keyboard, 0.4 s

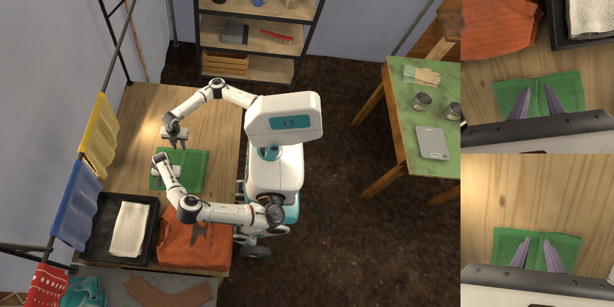R -188 1447 767, 8 100 -1, 99 -8 -9, 36. L -206 1448 565, 9 100 -1, -99 9 9, 37. Base. Camera 2304, 5 89 45, 100 -6 0

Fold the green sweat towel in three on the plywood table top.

R> a12 r13 j2 L> a12 r13 w1 j2
